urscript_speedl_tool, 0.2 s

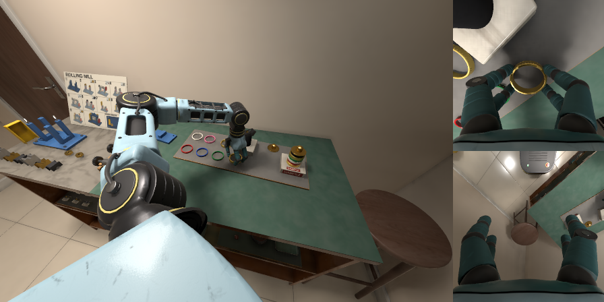R 344 66 28, 0 100 0, -59 0 80, 112, tips 19 -66 131, 19 66 131, -19 66 131, -19 -66 131. L 41 496 476, 0 100 0, 47 0 -88, 43, tips 19 29 131, 19 -30 131, -19 -30 131, -19 29 131. Base. Head 54 44. Camera 537, 0 69 72, 100 0 0

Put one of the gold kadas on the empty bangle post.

speedl(in_tool([0.000, 0.000, 0.000, 0.00, 0.00, 0.00]), a=5) # right
rq_move(0) # right
set_thumb([0.000, 0.000, 0.000]) # right
set_index([0.000, 0.000, 0.000]) # right
set_middle([0.000, 0.000, 0.000]) # right
set_ring([0.000, 0.000, 0.000]) # right
speedl(in_tool([0.033, -0.018, -0.190, 0.00, 0.01, 0.10]), a=5) # left
rq_move(192) # left
set_thumb([0.000, 0.000, 0.000]) # left
set_index([0.000, 0.000, 0.000]) # left
set_middle([0.000, 0.000, 0.000]) # left
set_ring([0.000, 0.000, 0.000]) # left
set_base([0.000, 0.000, 0.00])
set_head([0.00, 0.00])
